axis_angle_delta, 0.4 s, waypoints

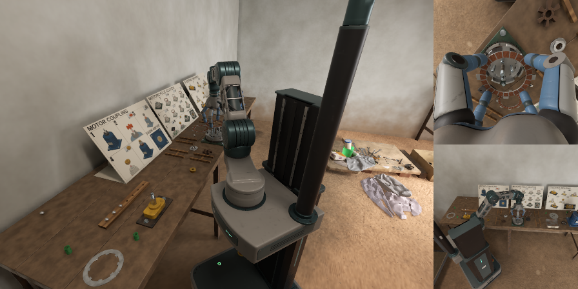R -113 -595 128, 0 1 -100, 70 -71 0, 100, tips 0 -59 157, 60 0 158, 0 60 158, -59 0 157. Base. Camera 400 464 617, -39 -78 -49, -89 45 -1

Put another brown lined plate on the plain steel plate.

position: -0.9 -0.4 -4.0; rotation: -0.23 0.07 0.97 1.5; gripper: 8.5; thumb: 0.0 1.3 -0.1; index: -2.1 0.0 -0.2; middle: 0.0 -2.0 -0.2; ring: 1.9 0.0 -0.2
base: 0.1 0.0 -0.1
